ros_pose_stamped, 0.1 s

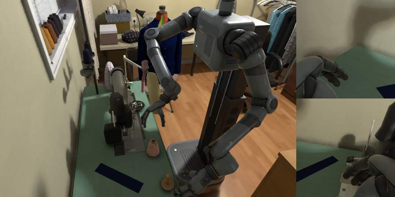R 438 189 934, 8 48 -87, 99 -16 0, 83, tips 17 -3 124, 28 96 124, 6 96 125, -17 97 121. L 391 488 859, 56 -47 -68, -65 -76 -1, 83, tips 17 3 124, 28 -96 124, 6 -96 125, -13 -40 66. Camera 622 885 1653, -17 -78 -60, -98 21 1
right_pose: {position: {x: 0.4380, y: 0.1892, z: 0.9340}, orientation: {x: -0.738, y: -0.626, z: -0.194, w: 0.161}}
right_gripper: {position: 0.0830}
right_thumb: {thumb_x: 0.0169, thumb_y: -0.0033, thumb_z: 0.1237}
right_index: {index_x: 0.0281, index_y: 0.0962, index_z: 0.1243}
right_middle: {middle_x: 0.0056, middle_y: 0.0962, middle_z: 0.1246}
right_ring: {ring_x: -0.0171, ring_y: 0.0970, ring_z: 0.1211}
left_pose: {position: {x: 0.3907, y: 0.4882, z: 0.8586}, orientation: {x: 0.859, y: -0.322, z: 0.374, w: 0.135}}
left_gripper: {position: 0.0828}
left_thumb: {thumb_x: 0.0166, thumb_y: 0.0028, thumb_z: 0.1237}
left_index: {index_x: 0.0281, index_y: -0.0964, index_z: 0.1245}
left_middle: {middle_x: 0.0056, middle_y: -0.0964, middle_z: 0.1248}
left_ring: {ring_x: -0.0131, ring_y: -0.0401, ring_z: 0.0664}

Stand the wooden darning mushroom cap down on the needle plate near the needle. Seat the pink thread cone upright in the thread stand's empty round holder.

right_pose: {position: {x: 0.4441, y: 0.1948, z: 0.9169}, orientation: {x: -0.739, y: -0.622, z: -0.199, w: 0.165}}
right_gripper: {position: 0.0828}
right_thumb: {thumb_x: 0.0169, thumb_y: -0.0032, thumb_z: 0.1231}
right_index: {index_x: 0.0279, index_y: 0.0966, index_z: 0.1245}
right_middle: {middle_x: 0.0056, middle_y: 0.0969, middle_z: 0.1245}
right_ring: {ring_x: -0.0174, ring_y: 0.0968, ring_z: 0.1211}
left_pose: {position: {x: 0.3839, y: 0.4916, z: 0.8402}, orientation: {x: 0.861, y: -0.311, z: 0.379, w: 0.136}}
left_gripper: {position: 0.0830}
left_thumb: {thumb_x: 0.0167, thumb_y: 0.0031, thumb_z: 0.1237}
left_index: {index_x: 0.0279, index_y: -0.0965, index_z: 0.1244}
left_middle: {middle_x: 0.0056, middle_y: -0.0969, middle_z: 0.1248}
left_ring: {ring_x: -0.0131, ring_y: -0.0401, ring_z: 0.0665}
